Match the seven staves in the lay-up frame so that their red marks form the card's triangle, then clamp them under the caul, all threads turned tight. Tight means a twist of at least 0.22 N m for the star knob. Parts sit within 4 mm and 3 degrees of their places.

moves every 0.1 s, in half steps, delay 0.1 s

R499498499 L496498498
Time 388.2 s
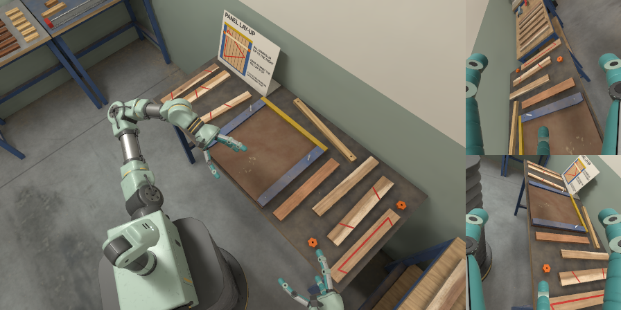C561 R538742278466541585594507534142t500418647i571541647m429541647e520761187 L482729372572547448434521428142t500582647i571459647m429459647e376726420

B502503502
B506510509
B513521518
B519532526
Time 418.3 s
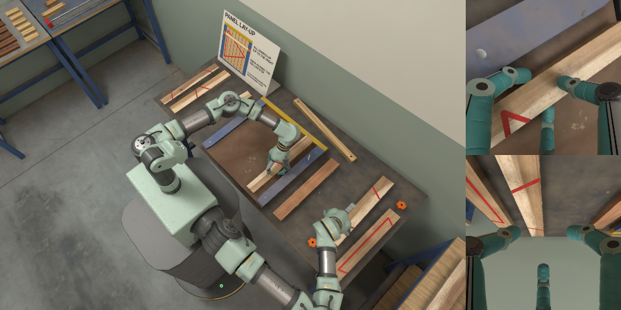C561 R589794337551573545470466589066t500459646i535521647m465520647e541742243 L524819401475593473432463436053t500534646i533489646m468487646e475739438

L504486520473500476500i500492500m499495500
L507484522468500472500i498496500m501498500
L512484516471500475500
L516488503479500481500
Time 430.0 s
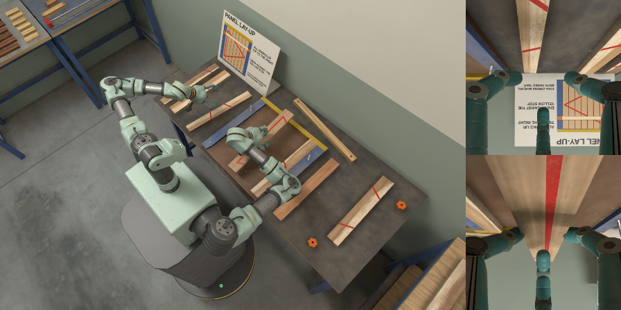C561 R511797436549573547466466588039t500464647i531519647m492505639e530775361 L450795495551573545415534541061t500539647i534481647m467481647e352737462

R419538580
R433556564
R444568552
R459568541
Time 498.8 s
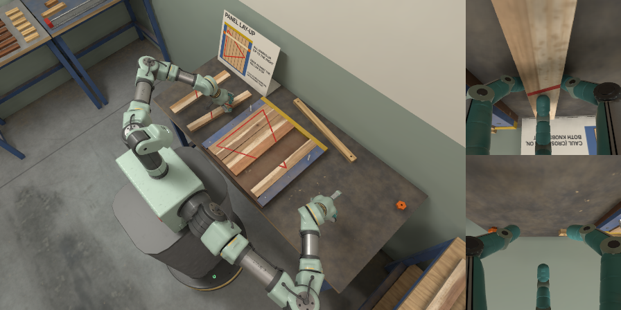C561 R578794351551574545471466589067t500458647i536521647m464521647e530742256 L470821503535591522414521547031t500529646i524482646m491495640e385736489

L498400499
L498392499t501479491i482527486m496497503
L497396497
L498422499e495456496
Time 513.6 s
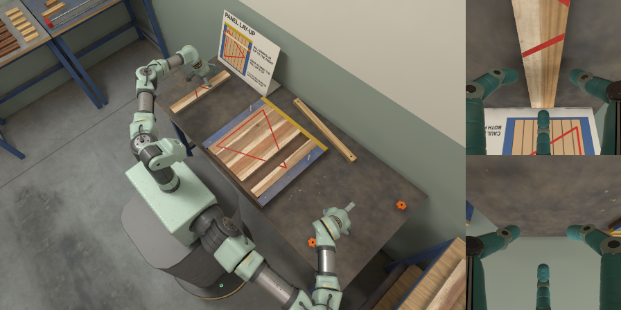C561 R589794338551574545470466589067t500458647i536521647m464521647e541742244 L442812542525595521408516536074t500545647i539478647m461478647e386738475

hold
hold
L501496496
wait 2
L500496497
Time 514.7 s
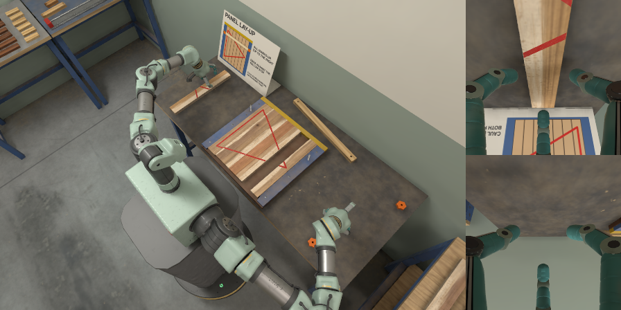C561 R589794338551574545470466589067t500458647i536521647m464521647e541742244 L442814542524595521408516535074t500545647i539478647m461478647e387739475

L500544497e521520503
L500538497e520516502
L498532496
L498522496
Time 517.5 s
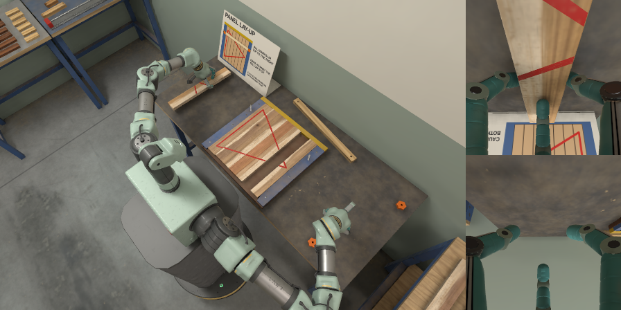C561 R589794338551574545470466589067t500458647i536521647m464521647e541741244 L443812542525595521408516536047t500537646i532480646m483489643e385736475

L500406497t501477492i479527487
L500436497
hold
hold
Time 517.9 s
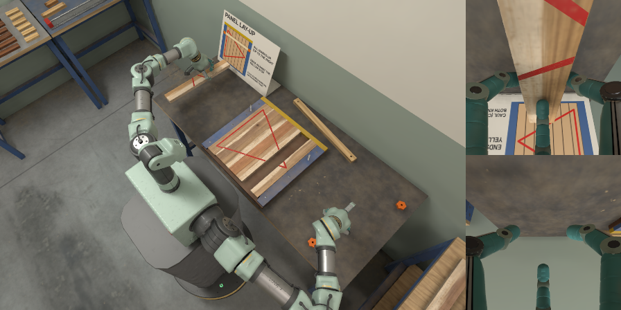C561 R589794338551574545470466589067t500458647i536521647m464521647e541741244 L443799542525595521408516536048t500537646i532480646m483489644e384732475

hold
hold
B497498500
B490491500
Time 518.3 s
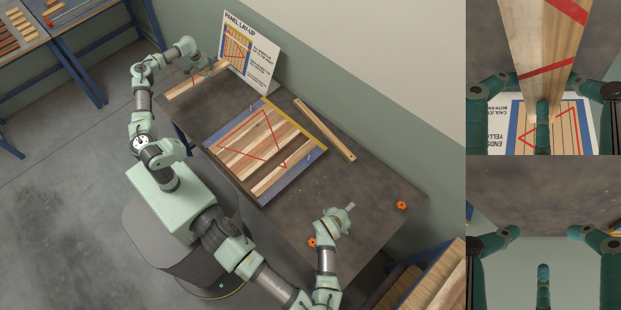C561 R589794338551574545470466589067t500458647i536521647m464521647e541741244 L443798542525595521408516536048t500537646i532480646m482488644e384732475

Lt501477492m498500501 B479481500
B468471500
B459464500
B454459500
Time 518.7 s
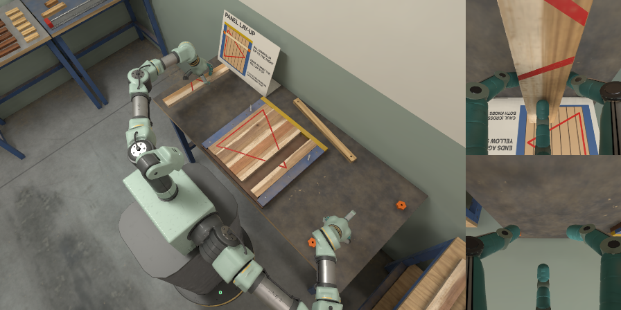C561 R587794327551574545470466589067t500458647i536521647m464521647e540741233 L441799530525595521408516536048t500537646i532480646m482488644e381732465

B452458499
B454459499
B460464500
B468471500
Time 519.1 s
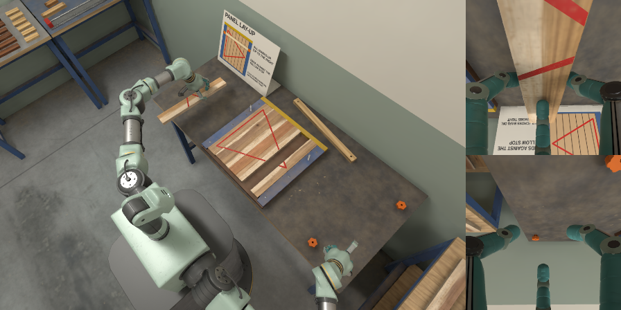C561 R584794299551573545471466589067t500458647i536521647m464521647e537741208 L438797503525594521408516536048t500537646i532480646m482488644e379732440

B478480500
B488490500
hold
hold
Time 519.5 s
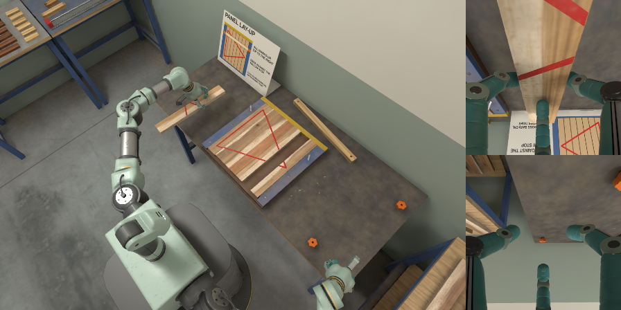C561 R583794289551573545471466589067t500458647i536521647m464521647e535742196 L437798492525595521408516536048t500537646i532480646m482488644e378732426

hold
L497492495499500502500
hold
hold
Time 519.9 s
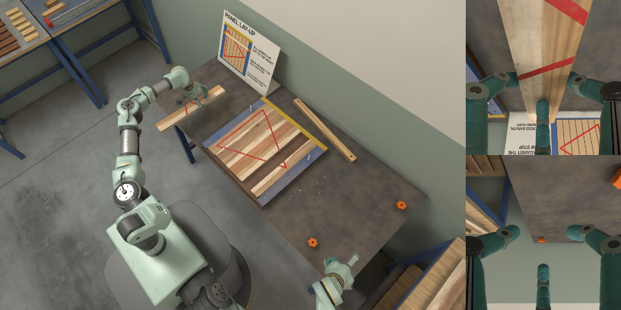C561 R582794290551574545471466589067t500458647i536521647m464521647e535742195 L437799494525595521408516536048t500537646i532480646m482488644e378732427

hold
hold
hold
hold
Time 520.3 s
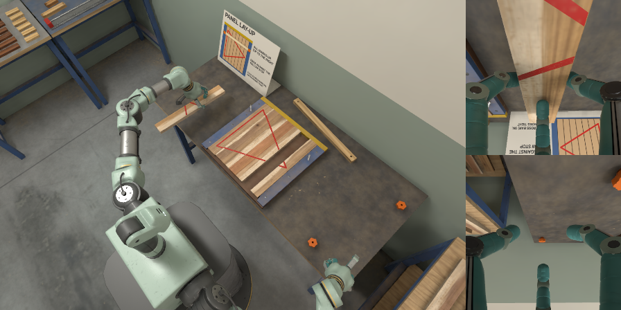C561 R582794290551574545471466589067t500458647i536521647m464521647e535741195 L437798493524595521408516536048t500537646i532480646m482488644e378732427

hold
hold
hold
L519492463500524500500
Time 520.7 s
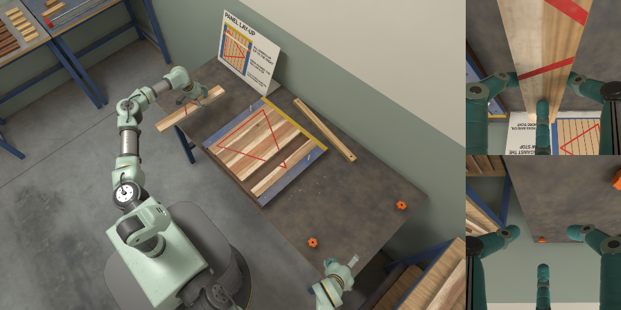C561 R582794290551573545471466589067t500458647i536521647m464521647e535741195 L437798493524595521408516536048t500537646i532480646m482488644e378732427

L538490430500548497500
L553488397500568497500
L555486386501576496500
L552484380501580496500
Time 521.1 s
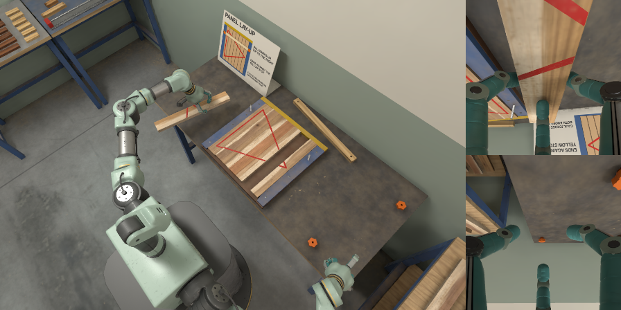C561 R582794290551574545471466589067t500458647i536521647m464521647e535741195 L442797483530594515419517556048t500537646i532480646m482488644e375732426

L552484378498582496500
L551486372498582496500e498500499
L555490367497582497500e509500502
L562492360498584499500e522498506
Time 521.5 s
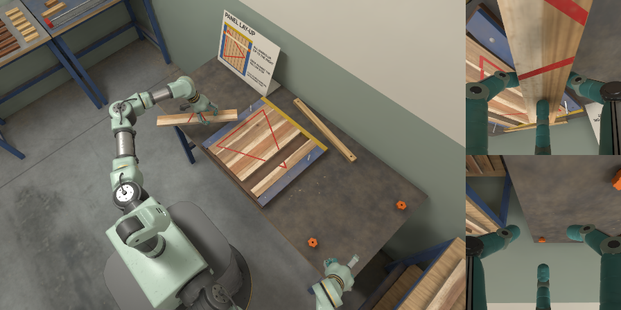C561 R582794290551574545471466589067t500458647i536521647m464521647e535741195 L451796464536593500451518585048t500537646i532480646m482488644e371733425

L567494354500586500500e539500510
L570494348500586500500e552500514
L568494350500586500500e562502514
L565494350499586502500e573502514
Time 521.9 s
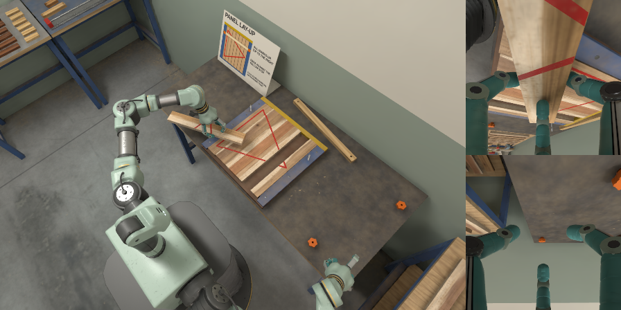C561 R582794290551574545471466589067t500458647i536521647m464521647e535741195 L463795438532593482500518598048t500537646i532480646m482488644e377733426

L561496354499588502500e582502513
L556496358499588502500e590502510
L549496365500588500500e595502507
L539496377500586500500e595502504
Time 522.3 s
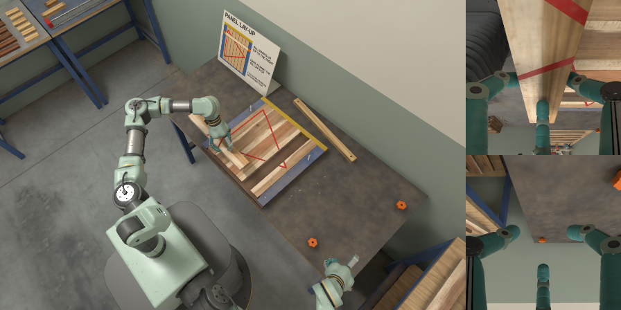C561 R583794290551574545471466589067t500458647i536521647m464521647e535741195 L472795415520593469545519587048t500537646i532480646m482488644e390733428

L528498389500584500500e591502500
L517500405500582500500e582502498
L508500419500580500500
L501502432500580500500
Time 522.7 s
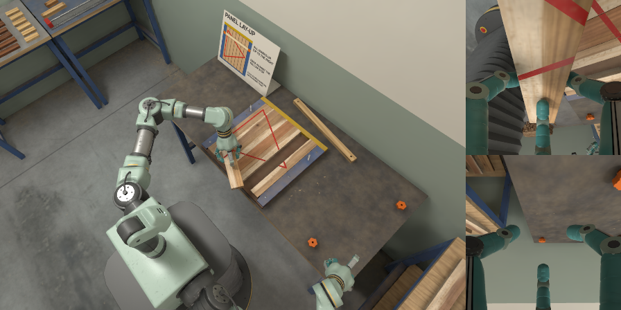C561 R583794290551574545471466589067t500458647i536521647m464521647e535741195 L475796401507593464576519563048t500537646i532480646m482488644e400733428

L498500439500580500500
L498502445500580500500
L497502449501580498500
L500502455501580498500
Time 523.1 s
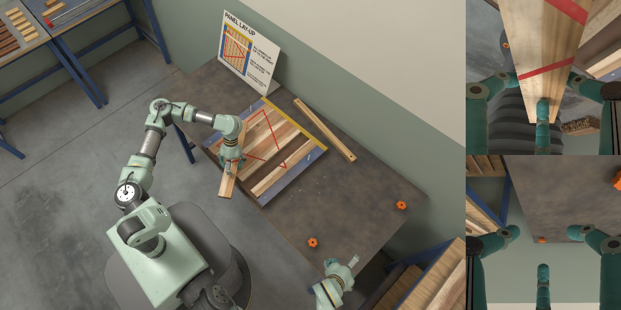C561 R583794290551574545471466589067t500458647i536521647m464521647e535742195 L475797390489593464596519520048t500537646i532480646m482488644e413735426

L502502459503578500500
L506506460503574500500
L512512462501564498500
L521524458501548498500
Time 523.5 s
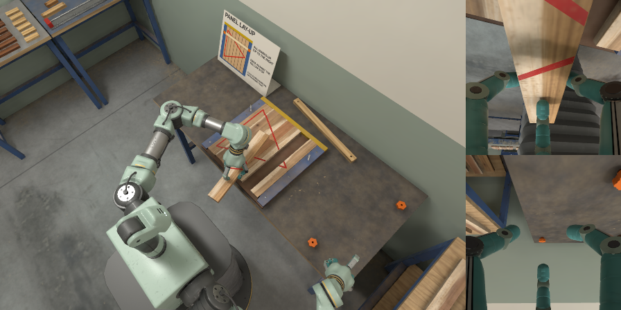C561 R583794289551574545471466589067t500458647i536521647m464521647e535742195 L476798384476593472596519480048t500537646i532480646m482488644e424736423

L532534454501530498500
L539544449
L542548449
L530536460
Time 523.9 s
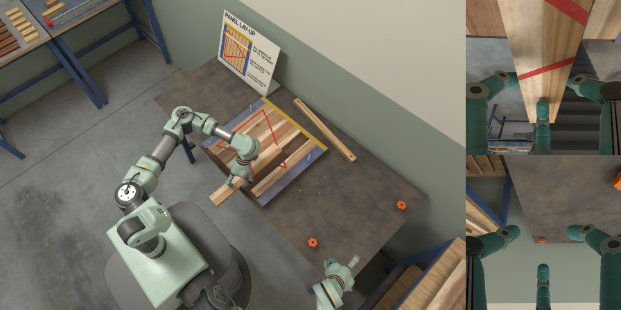C561 R583794289551574545471466589067t500458647i536521647m464521647e535742195 L481805377472593476593519467048t500537646i532480646m482488644e434741419

hold
hold
hold
hold
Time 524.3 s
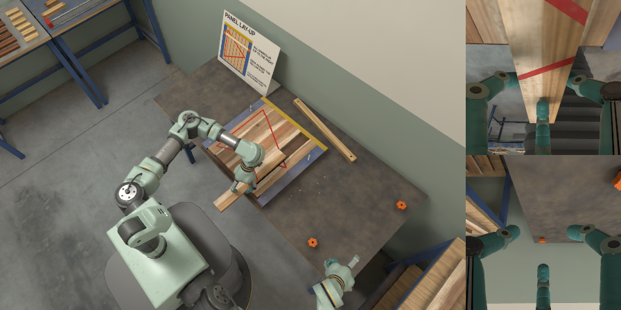C561 R583794289551574545471466589067t500458647i536521647m464521647e535742195 L484807374472593476593519467048t500537646i532480646m482488644e436744417

hold
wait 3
L496496502
hold
hold
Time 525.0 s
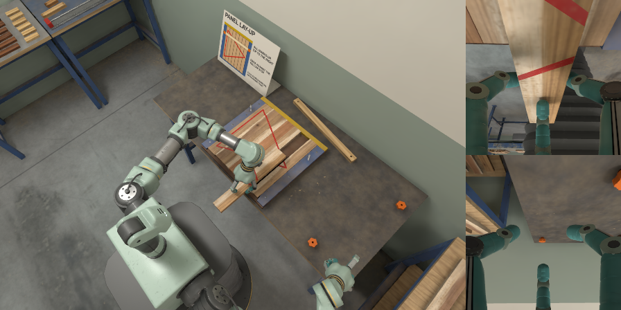C561 R583794289551574545471466589067t500458647i536521647m464521647e535742195 L484807374473593476593519468048t500537646i532480646m482488644e436744418

hold
hold
L497508503501500490500
L499520504499500483500e478524507
L498528506499500480500e471532509
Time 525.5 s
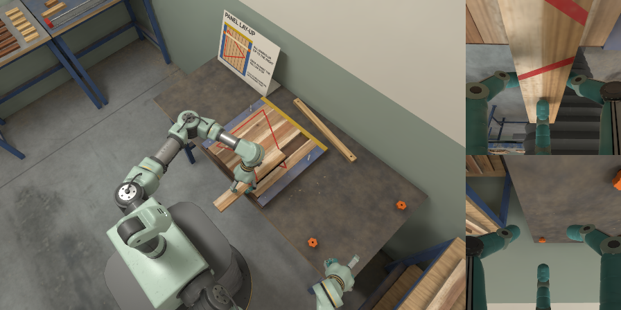C561 R583794289551574545471466589067t500458647i536521647m464521647e535742195 L484808374473593476593518468048t500537646i532480646m482488644e436744418

L499528504500500482500
L499526504
L499522502
L497520500
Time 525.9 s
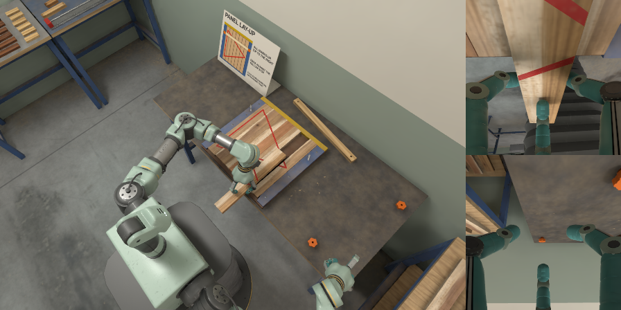C561 R583794290551574545471466589067t500458647i536521647m464521647e535741195 L484813375482595475594510468048t500537646i532480646m482488644e431749419

L497518500
L497514500500500500500
L497510500499500502500
L499506502497500503500
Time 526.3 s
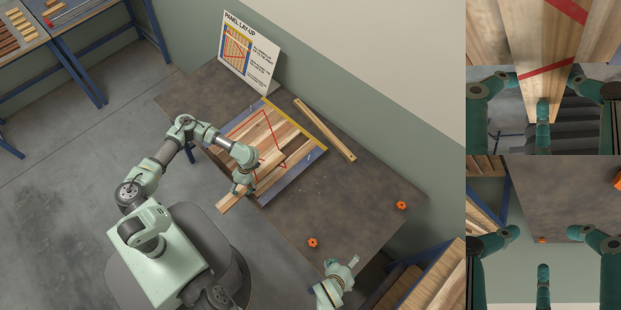C561 R583794289551574545471466589067t500458647i536521647m464521647e535741195 L484816375482595476594509468048t500537646i532480646m482488644e431751419

L499502502497500503500
L499502502496500505500
L499500502496500505500
L499500502496500505500
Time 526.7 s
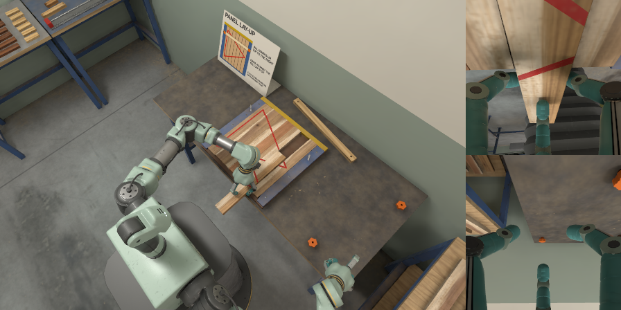C561 R583794289551574545471466589067t500458647i536521647m464521647e535741195 L484818375480594473594511467048t500537646i532480646m482488644e432753418

L499500502496500505500
hold
hold
hold
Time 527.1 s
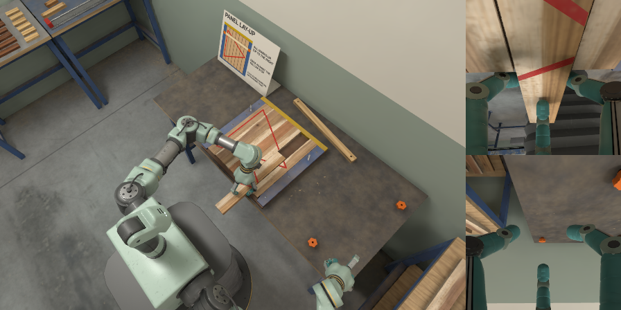C561 R583794289551574545471466589067t500458647i536521647m464521647e535741195 L484818375477593471594513467048t500537646i532480646m482488644e433753418

hold
L497500500t501488497i487511496
Lt500501500i500500501m501500500
L497498500t500502500i501500500m499499500
L497498500500500497500t500502500i503500500m497498500
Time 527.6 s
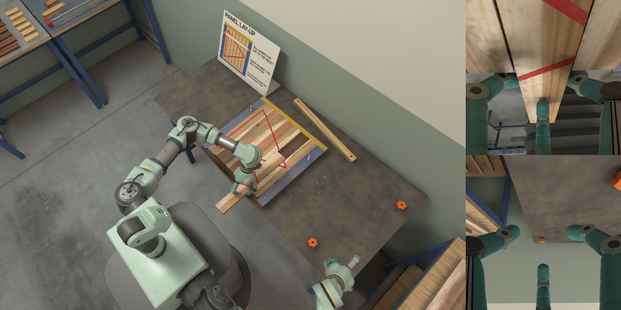C561 R583794289551574545471466589067t500458647i536521647m464521647e535742195 L485818375477593471593513467050t500539647i532478647m481488644e433753417

L497496500501500496500t500503499i504499499m496498500
Lt500506500i507498500m489494502
L494496498504500498500t500506500m485492502
L490496494506502500500t500502500i504499500m486493502
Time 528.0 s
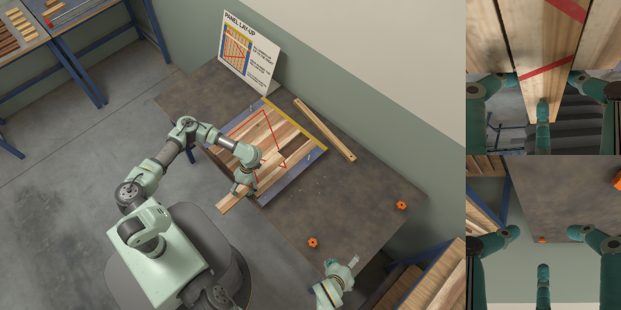C561 R583794289551574545471466589067t500458647i536521647m464521647e535742195 L485818375478593472594512467061t500544646i536477646m475485645e432753418

L472492478511504499500t500498500i504500500
L451490459517504499500i501501500
L428488439518504495500i498502500m498499500
L413488429518502489500
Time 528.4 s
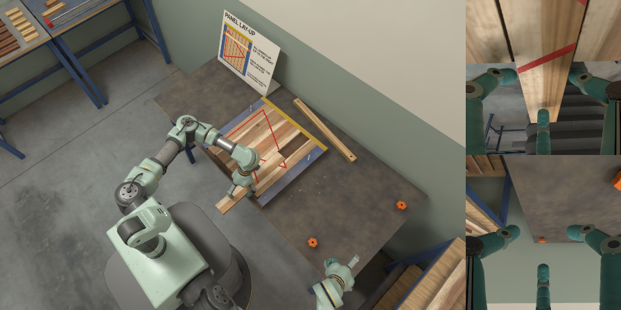C561 R583794290551574545471466589067t500458647i536521647m464521647e535742195 L482817373478595477593513466072t500544646i540477647m464479646e432752418

L410490424517500483500i498501500m499499500
L415494430518500479500
L437510447522500474500
L464522471526500470500
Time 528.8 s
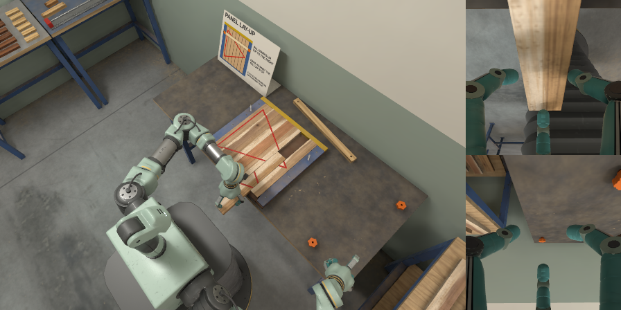C561 R583794289551573545471466589067t500458647i536521647m464521647e535742195 L468816361487598489594509467070t500543646i538478647m463478646e429750420

L492522493525500471500
L512512511522500472500
L529498525520500475500
L539492537520500477500
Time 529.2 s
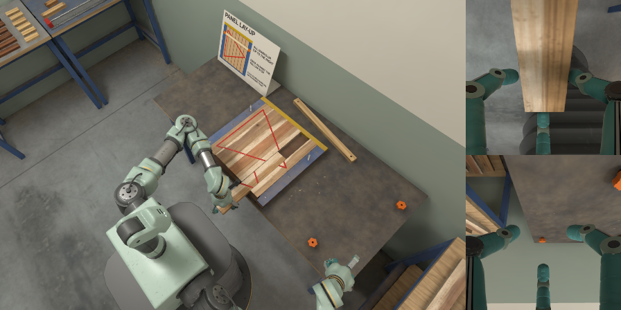C561 R583794289551574545471466589067t500458647i536521647m464521647e535742195 L466820359500600501595500467070t500543647i538478647m463478646e430752419

L551488548520500477500
L557488553521500476500m501501500
L562488557521500476500
L562486557521500476500
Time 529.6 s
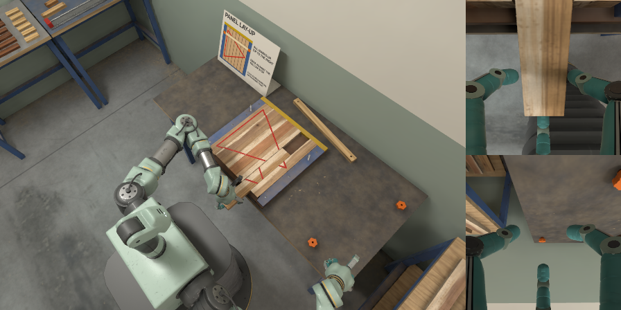C561 R583794289551574545471466589067t500458647i536521647m464521647e535742195 L474819366513599511594492467071t500543647i538478647m462478646e431751419

L562486557521500476500
L562488557521500476500e490514502
L562488557520500477500m502501500
L560490556518500479500
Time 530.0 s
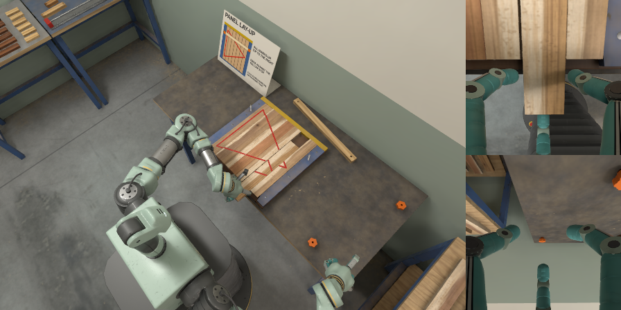C561 R583794289551573545471466589067t500458647i536521647m464521647e535741195 L486817376526594523592483465071t500543647i538478647m462478646e430752419

L551492548516500482500m502502500
L541494538513500485500
L530494529509500489500
L521494521508500491500
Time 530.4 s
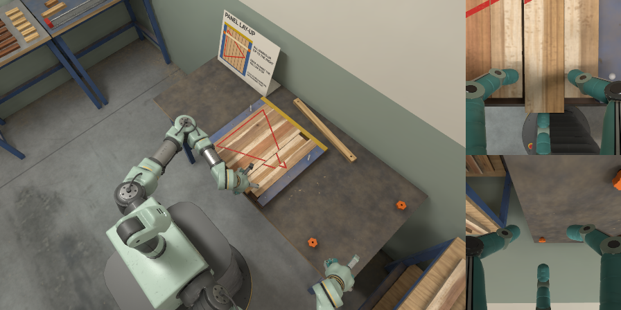C561 R583794289551574545471466589067t500458647i536521647m464521647e535741195 L494816384535589531590477464071t500543647i538478647m462479647e429753419

L512496513m502501500
L505496507
L493494496
L484488488
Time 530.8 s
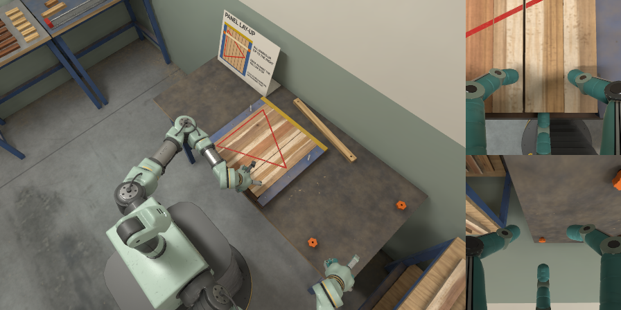C561 R583794289551574545471466589067t500458647i536521647m464521647e535741195 L497815386537587533590476463071t500543647i538478647m462479647e429754419

L484470488
L487452491m500499500
L494436498m499499500
L496432499
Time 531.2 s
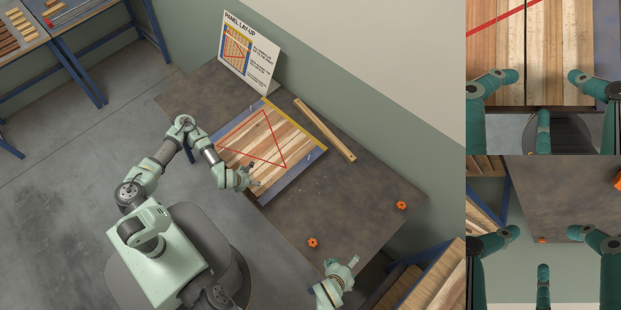C561 R583794289551574545471466589067t500458647i536521647m464521647e535741195 L495812385538587533590475463070t500543647i538478647m464479647e430751419

L497448500
L497468500
hold
hold
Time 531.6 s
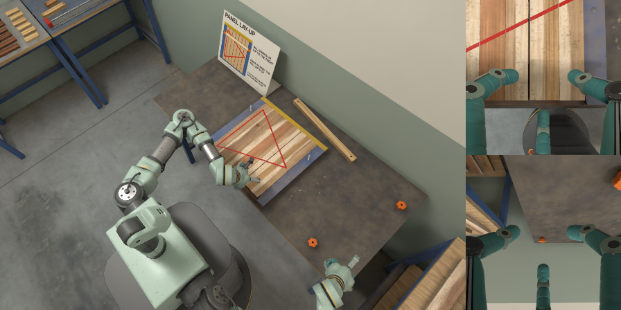C561 R583794289551573545471466589067t500458647i536521647m464521647e535741195 L495803384537587533590475463070t500543647i538478647m463479647e430744420

hold
hold
L467500538497500500500t500495500i496502500m504502500
L437502578496500502500
L407506612495500503500t500495500i496502500m504503500e337512543
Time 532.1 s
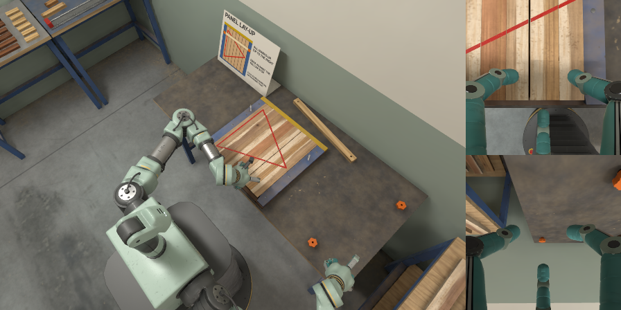C561 R583794289551574545471466589067t500458647i536521647m464521647e535741195 L494803385537587533590476463069t500542647i537479647m463479647e430744421

L395506623496500505500i497502500m503502500e318514537
L387506622496500505500t500491498i489506497m511506497e319506522
L384506617496500505500t500497499i496502499m504502499
L384504611496500505500t500501500i500500501m499499500
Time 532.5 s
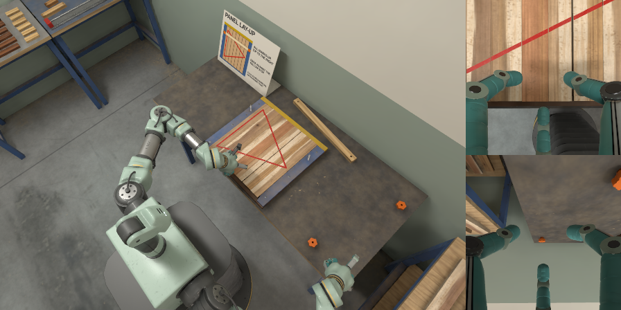C561 R582794290551573545470466589067t500458647i536521647m464521647e535741195 L480804403535588531590477464057t500536646i532482646m469482646e403745427

L386506605496500505500i504498501
L393506598
L404510591497500503500
L424520574
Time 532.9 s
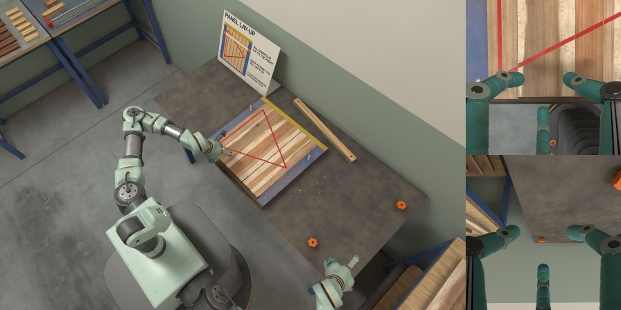C561 R583794289551573545471466589067t500458647i536521647m464521647e535741195 L460806422533590528591478464057t500537646i532482646m468482646e372743425

L446530556499500502500
L467546532
L483552517
L498544509
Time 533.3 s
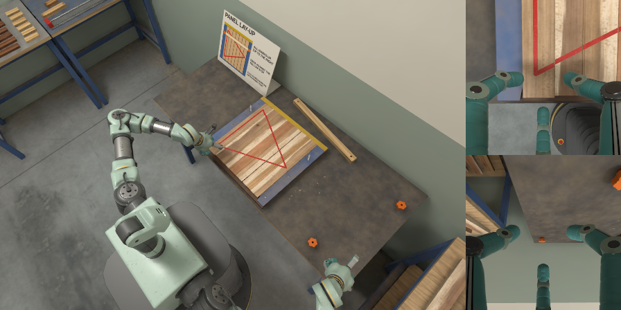C561 R582794290551574545471466589067t500458647i536521647m464521647e535742195 L452810430532590528591478465058t500537646i532482646m468481646e365743422

L508528509
L514512512
L517502515
hold
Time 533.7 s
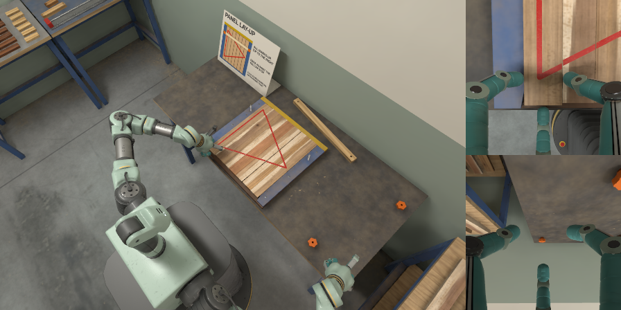C561 R583794290551574545471466589067t500458647i536521647m464521647e535742195 L453816432532591528591479464058t500537646i532482646m468481646e366745423

L506496505
L494494495
L486488488m503502500
L482472487
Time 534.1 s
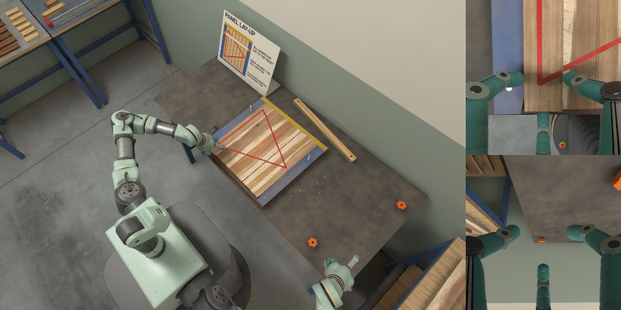C561 R582794290551573545471466589067t500458647i536521647m464521647e535742195 L454816433532591528591479464060t500537646i532482646m466480646e367745423

L485454490
L492436493
L497430497
L498446499
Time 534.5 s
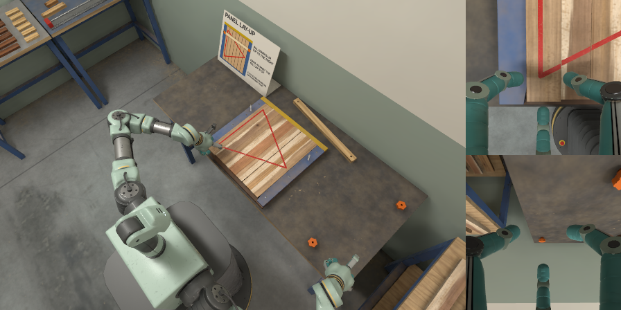C561 R583794290551574545471466589067t500458647i536521647m464521647e535741195 L452811432532590528591478464058t500537646i532482646m468482646e364743422

hold
hold
Lm499500500
L498496499
